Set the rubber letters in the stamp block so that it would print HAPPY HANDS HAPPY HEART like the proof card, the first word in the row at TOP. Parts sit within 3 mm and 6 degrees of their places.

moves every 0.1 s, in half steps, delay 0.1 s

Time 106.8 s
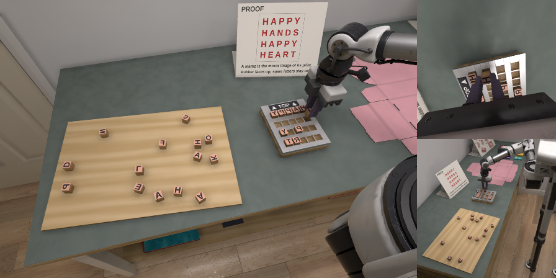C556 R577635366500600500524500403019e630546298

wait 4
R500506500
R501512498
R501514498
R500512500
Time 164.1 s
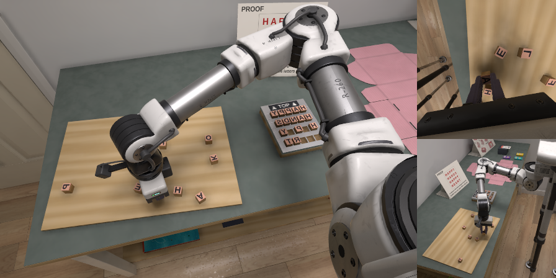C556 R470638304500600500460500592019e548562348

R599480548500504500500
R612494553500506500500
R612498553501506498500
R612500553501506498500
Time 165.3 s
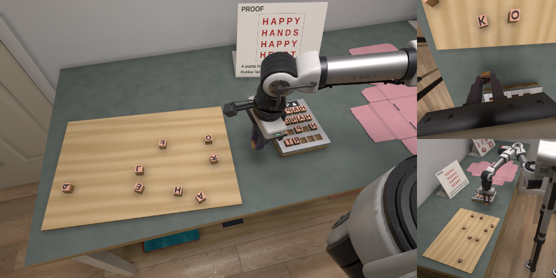C556 R536632337500600500470500595019e622555313

R611500555501506498500
R608500553501506498500
R603504550
R585508540500504500500
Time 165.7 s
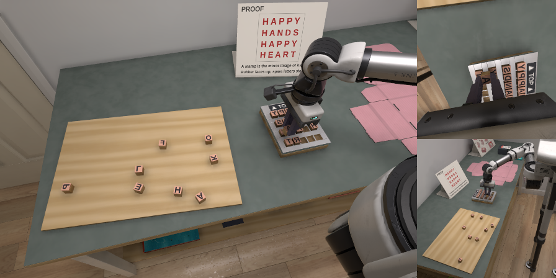C556 R559632348500600500474500597019e632555297

R563512532
R536512518501502498500
R516512509
R505508503
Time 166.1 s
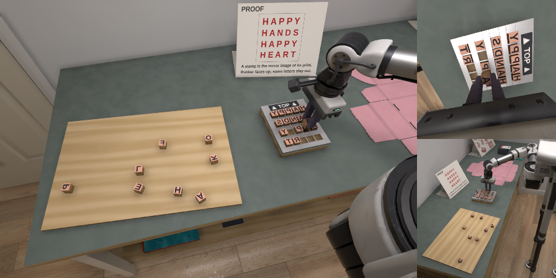C556 R573634355500600500476500597019e635556291

hold
hold
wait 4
R498504499498500499500
R499510497496500500500
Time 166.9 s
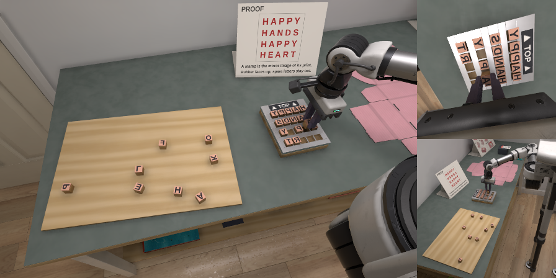C556 R574635355500600500476500597019e635557291

R500514500
R500512500
R500512500
R500512500
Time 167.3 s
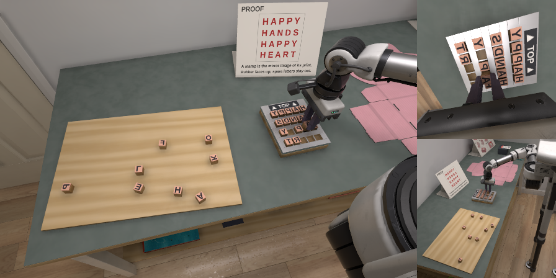C556 R574638355500600498476502597019e635558292

R500514500
R500512500
R500510500
R500508500
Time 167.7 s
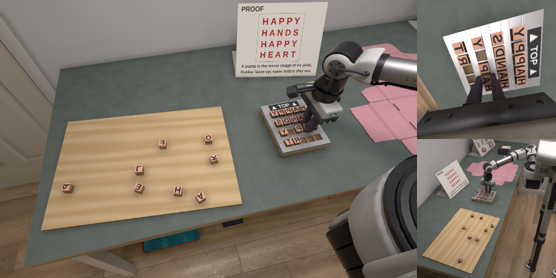C556 R574640355500600498476502597019e635559292

R500506500
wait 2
R500500500500500500510
R500500500500500500507
hold
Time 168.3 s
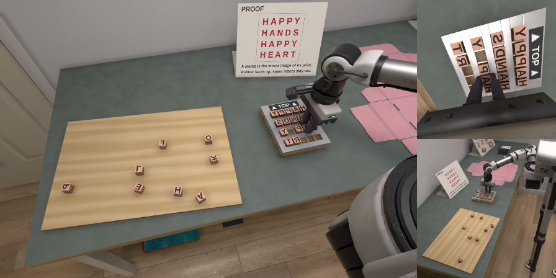C556 R574642355500600498476502597019e635560293

hold
hold
hold
hold
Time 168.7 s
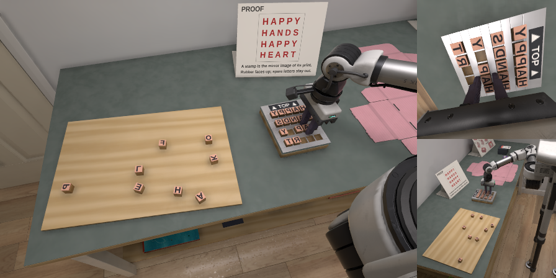C556 R574642355500600498476502597026e635560293

hold
R500482500e503500495
R495466497500500500505e500490496
R465460489500496500500
R430466480500492500500
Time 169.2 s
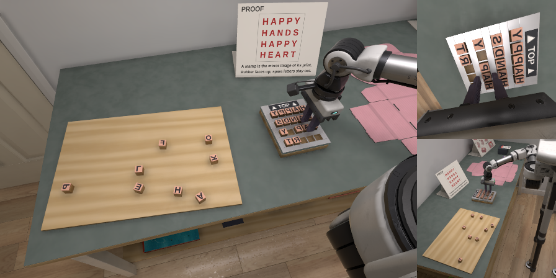C556 R573637355500600498476502597026e635559292

R399478474500486500500
R386492469500480500500
R380498468500474500500
R378500467500470500500
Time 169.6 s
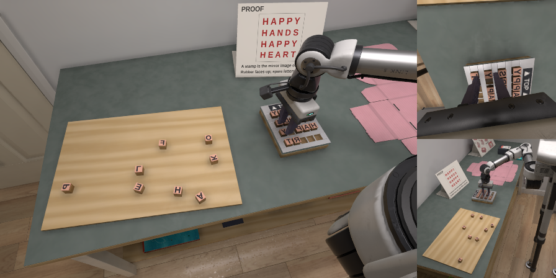C556 R552633349501600499465501593031e630556302

R378500467501468503500
R378500467501468503500
R380500468499468502500
R380500468500468500500
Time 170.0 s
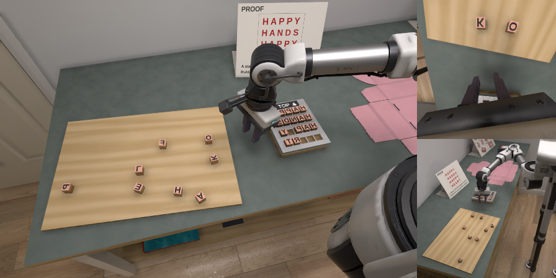C556 R526633342500600499444501583031e616556320

R379500469502468501500
R377500468502468501500
R378500467501468503500e383518562
R380500468499468502500
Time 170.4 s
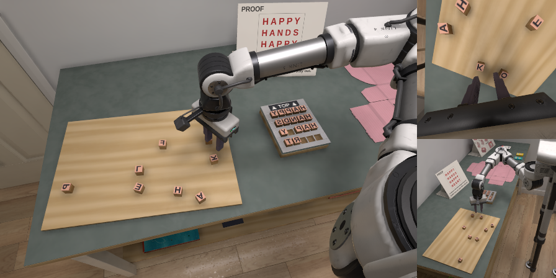C556 R501633335501600500427501568031e593557337

R380500468500468500500
R377500468502468501500
R377500468501468503500
R379500469499468502500
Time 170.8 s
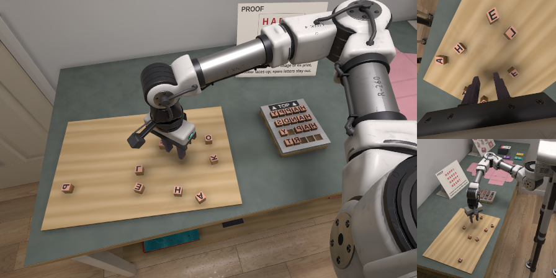C556 R475633327501600500413500549031e567560346

R380500468500468500500
R380500468502468501500
R379500469501468503500
R379500469501468503500
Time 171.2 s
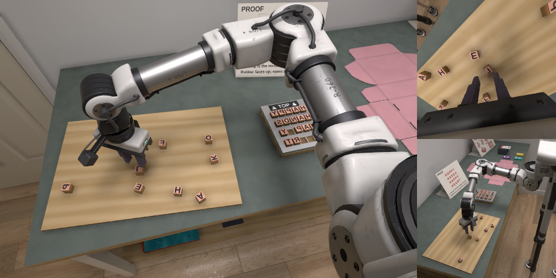C556 R450633320501600500404501528031e540562347

R377500468499468502500
R377502468500468500500
R383504471502474501500
R391508474501480503500
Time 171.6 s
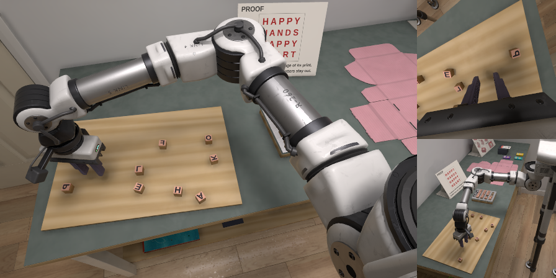C556 R425634313501600500400501505031e515565340

R413518479501486503500
R436526486
R466524494
R487516499
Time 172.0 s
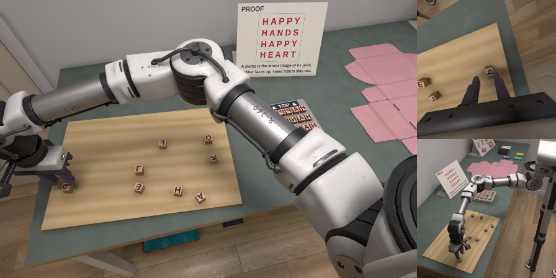C556 R408637308501600500400501497031e497568330

R499508502
R501504503500498500500
hold
R500500500
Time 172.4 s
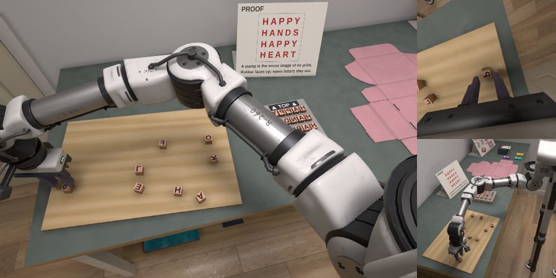C556 R408639308500600500400500496031e496569329

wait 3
R501508498
R499514497
R499520497
R499518497
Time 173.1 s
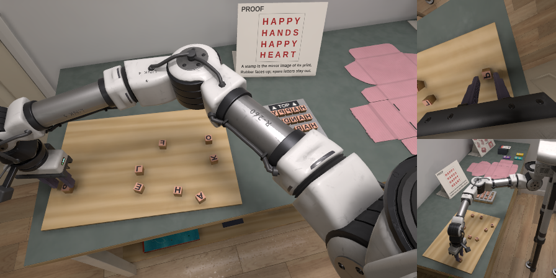C556 R408641308500600500400500496031e496570329

R501516498
R500512500
R500510500
hold
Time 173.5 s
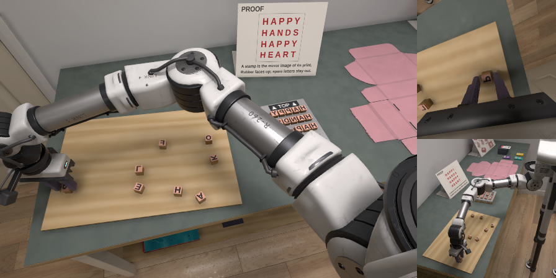C556 R408644308500600500400500496031e496572328

R500502500
R500500500500500500469
hold
hold
hold
